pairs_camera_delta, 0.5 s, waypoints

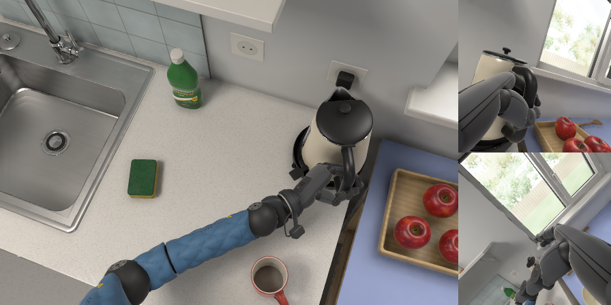R 207 375 444, -49 -71 50, 86 -48 16, 96, tips 17 -13 122, 29 106 124, 6 107 125, -18 107 121. L 273 78 1016, 93 19 32, -22 97 5, 0, tips 17 -42 119, 24 -57 122, 6 -53 121, -14 -58 121. Camera 1114, -5 -39 -92

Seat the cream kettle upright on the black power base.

R: position x=+0 y=+1 z=-1 rotation rx=+0.1 ry=+0.0 rz=+0.0 | L: position x=-1 y=+1 z=+3 rotation rx=+2.6 ry=-0.8 rz=+0.0 thumb thumb_x=-2 thumb_y=-24 thumb_z=-13 index index_x=-1 index_y=+11 index_z=-3 middle middle_x=+0 middle_y=+0 middle_z=+0 ring ring_x=+0 ring_y=+0 ring_z=+0
